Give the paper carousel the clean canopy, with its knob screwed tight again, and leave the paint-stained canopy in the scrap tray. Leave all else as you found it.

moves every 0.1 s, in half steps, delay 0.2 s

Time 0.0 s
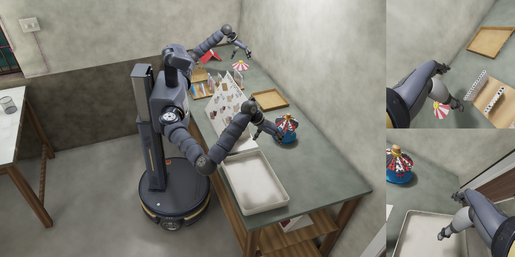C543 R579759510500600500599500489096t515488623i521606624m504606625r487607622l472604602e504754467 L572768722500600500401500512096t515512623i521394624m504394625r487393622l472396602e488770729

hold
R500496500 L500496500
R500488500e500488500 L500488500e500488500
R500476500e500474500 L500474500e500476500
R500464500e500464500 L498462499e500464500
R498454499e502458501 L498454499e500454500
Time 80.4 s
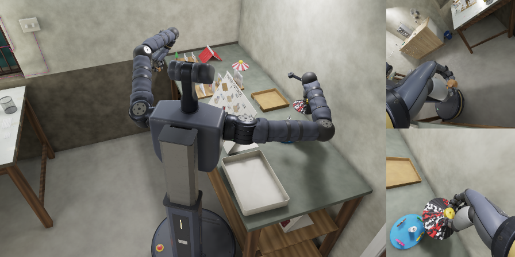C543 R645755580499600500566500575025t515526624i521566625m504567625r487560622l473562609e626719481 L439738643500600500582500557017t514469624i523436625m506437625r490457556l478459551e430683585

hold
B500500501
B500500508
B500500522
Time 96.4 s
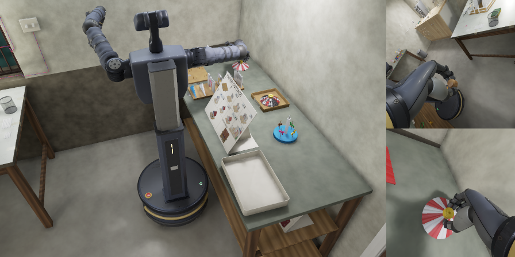C543 R582806775500600500552500586033t515521624i521569625m504570625r487571622l472569609e562733677 L325738723500600500544501590017t514468624i524436625m507437626r490457556l478459551e346683667

Rt500505500i500498500m500495500r500495500l500495500
Rt500499500i500501500m500495500r500495500l500495500
Rt500499500m500495500r500495500l500495500
Rm500494500r500495500l500495500 Lt502484495i498509497m500508496
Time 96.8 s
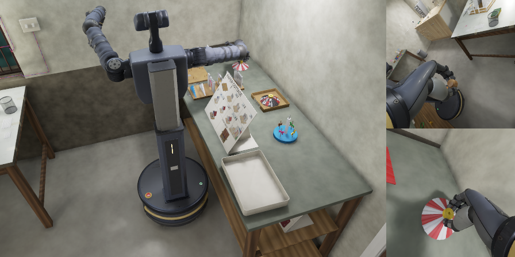C543 R582806775500600500552500586027t515523625i521566626m504565626r487564622l472562609e562733677 L325738723500600500544501590017t514468624i524436625m507437626r490457556l478459551e346683667

R500498500m500494500r500495500l500495500
R498496499m500493499r500495500l501495500
R500488500t500507499i500498499m500497498r500499500l501503500
R500480500t501513498i500495499
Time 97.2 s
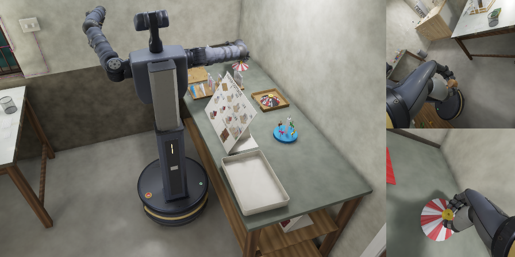C543 R582806775500600500552500586029t515520625i521567626m504561627r487558622l472556609e562733677 L325738723500600500544501590017t515469624i524436625m507437625r490457556l478459551e346683667

R500468500t501519496i500493498m500496497l500504500
R501460498i500493498m500493497
R501458498i500492498m501491496r500499500l500499500
R500460500t499510498i500494499m501492497
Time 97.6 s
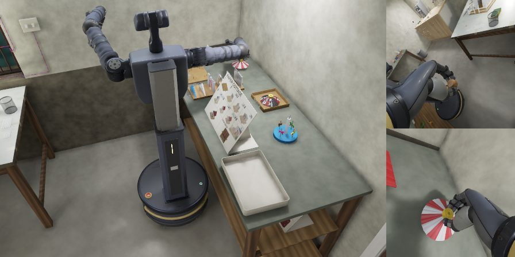C543 R582801775500600500552500586024t516524624i521565625m503562626r487557622l473559609e563731676 L325738723500600500544501590017t515469624i524436625m507437625r490457556l478459551e346683667

R500468500
R500478500
R500488500
R500496500
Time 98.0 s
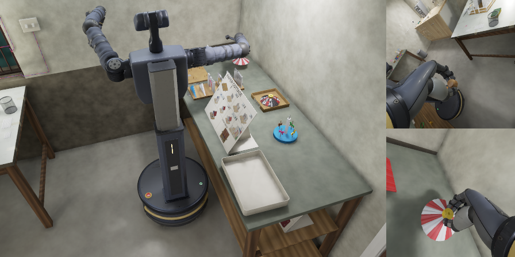C543 R582793775500600500552500586024t515523625i521565625m504562626r487557622l473558609e565728675 L325738723500600500544501590017t515469624i524436625m507437625r490457556l478459551e346683667

hold
hold
R497490495
R494480490
R488466478
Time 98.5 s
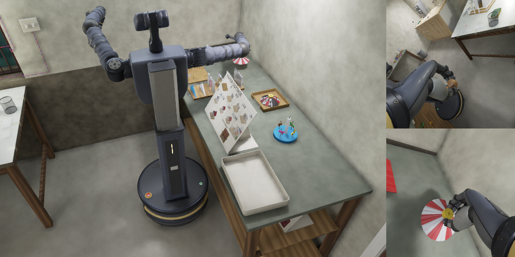C543 R582792775500600500552500586024t515523625i521565625m504562626r487557622l473558609e565728674 L325738723500600500544501590017t515469624i524436625m507437625r490457556l478459551e346683667

R481456465
R474446453
R468440445t499513497
R464434442t500515497i499494498
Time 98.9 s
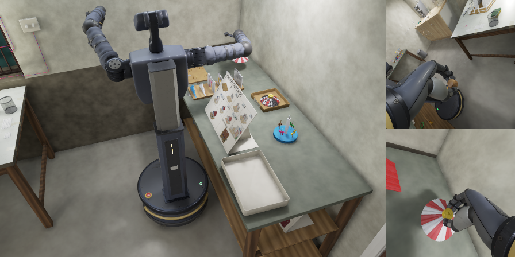C543 R579784769500600500552500586024t515523625i521565625m504562626r487557622l473558609e569724669 L325738723500600499544501590017t515469624i524436625m507437625r490457556l478459551e346683667

R465430440t500516496i499493498m501492497
R465428440
R464430442
R468436450
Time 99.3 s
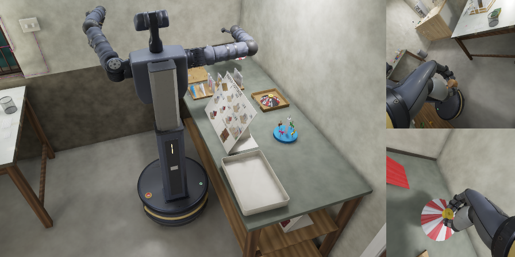C543 R572770757500600500552499586024t515524624i521564625m504562626r487556622l473558609e575716657 L325738723500600499544501590017t515469624i524436625m507437625r490457556l478459551e346683667

R473446457
R480460469
R489476480
R496488491t500513497i500494498m500492497
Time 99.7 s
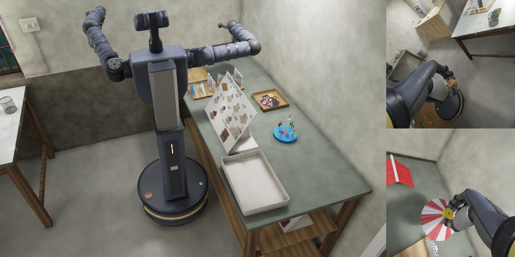C543 R565757746500600501552499586024t515524624i521565625m504562626r487556622l473558609e577710648 L325738722500600500544501590017t515469624i524436625m507437625r490457556l478459551e346683667

Rt500511498i500495499
hold
hold
R498500499 B498500500
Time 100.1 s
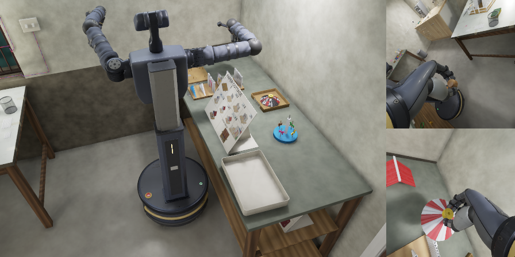C543 R564755745500600500552500586024t515523625i521565625m504562626r487556622l473558609e578709646 L325738723500600500544501590017t515469624i524436625m507437625r490457556l478459551e346683667

B492500501
B484500503
B475500504
B466500505
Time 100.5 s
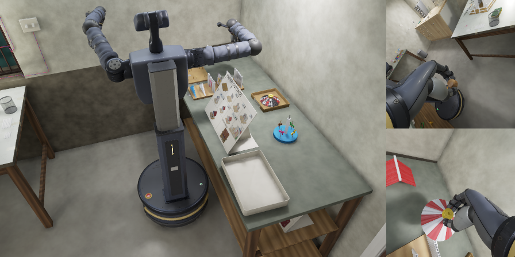C543 R564756744500600500551500586025t515523625i521564625m504561626r487556622l473558609e578709645 L325739721500600499544501590017t515469624i524436625m507437625r490457556l478459551e346683666

B458500506
B451500508
B445500509
Lt503484495 B440499510
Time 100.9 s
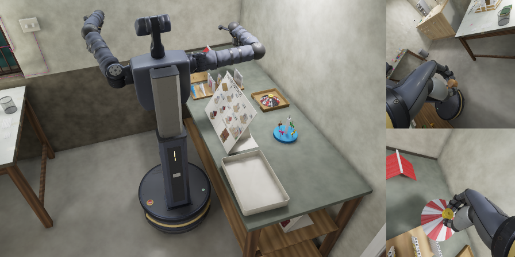C543 R566755730500600500550500587025t515523625i521564625m504561626r487556622l473558609e581709634 L327738703500600499542501591017t515469624i524436625m507437625r490457556l478459551e348683651

B435499511
B432499511
B430499510
B429499511
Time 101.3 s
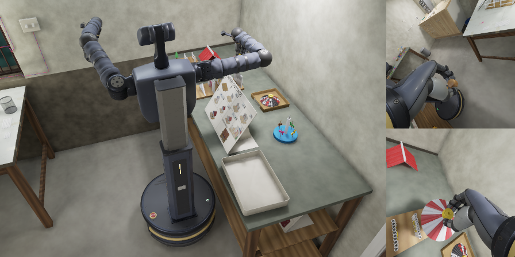C543 R568755708500600500547500588025t515523625i521564625m504561626r487556622l473558609e586709614 L331738674500600499539501592017t516469624i524436625m507437625r490457556l478459551e353683623

B429499511
B431499511
B433499511
B436500510
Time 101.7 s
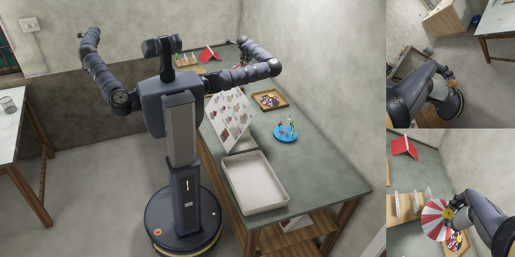C543 R572755683500600500544500590025t515523625i521564625m504561626r487556622l473558609e593709589 L336738640500600500536500593017t516469624i524436625m507437625r490457556l478459551e360683591

B441500509
B446500510
Lt500484495m500507498 B453500510
B460500508
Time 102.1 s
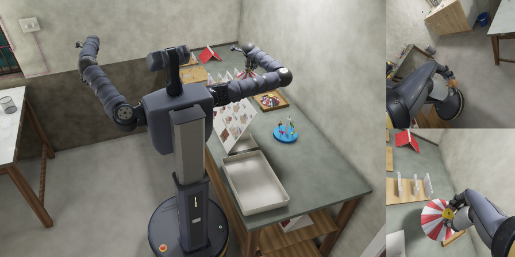C543 R577755660500600500541500591025t515523625i521564625m504561626r487556622l473558609e601709567 L343738611500600500534500594017t516469624i524436625m507437625r490457556l478459551e368683562

B468500506
B476500504
B484500502
hold
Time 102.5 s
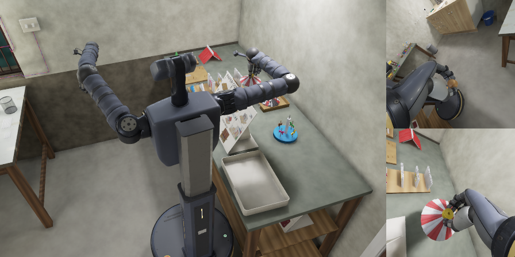C543 R580755647500600500539500592025t515523625i521564625m504561626r487556622l473558609e606709553 L346738593500600500531500595017t515469624i524436625m507437626r490457556l478459551e373683543

B499500496
B501500485
B500500471
R506500496 L504498500 B500500458
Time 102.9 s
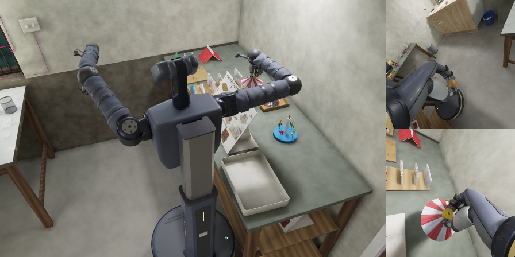C543 R581755644500600500540500592025t515523625i521564625m504561626r487556622l473558609e607709549 L348738591500600500532500595017t515469624i524436625m507437626r490457556l478459551e375683539

B500500448
R506500496 L506496500 B500500440
R502500501 L501500502 B500500433
L500502502 B500500427
